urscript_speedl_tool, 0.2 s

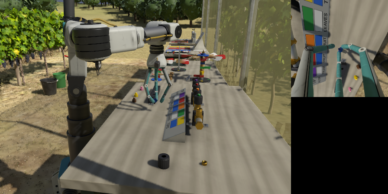R 46 330 962, 0 100 0, -86 0 51, 24, tips 0 -25 199, 14 6 202, -13 5 202. Base. Camera 387, 0 31 95, 100 0 0

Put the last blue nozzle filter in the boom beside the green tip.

speedl(in_tool([0.004, 0.000, -0.020, 0.00, 0.00, -0.76]), a=5)
rq_move(242)
set_thumb([0.000, 0.000, 0.000])
set_index([0.000, 0.000, 0.000])
set_middle([0.000, 0.000, 0.000])
set_base([0.000, 0.000, 0.00])
